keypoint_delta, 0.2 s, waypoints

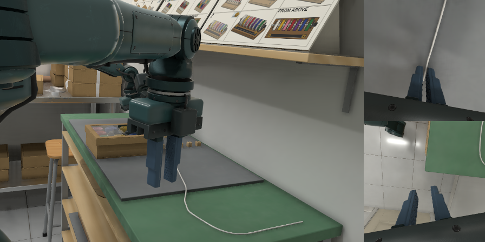R -13 202 494, 0 100 2, 69 -1 72, 24. L -146 335 1355, 23 97 12, -86 26 -44, 8. Base. Camera 369, 2 22 97, 100 -9 0

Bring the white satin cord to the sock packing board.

L499501502485505492512497506 B500500500
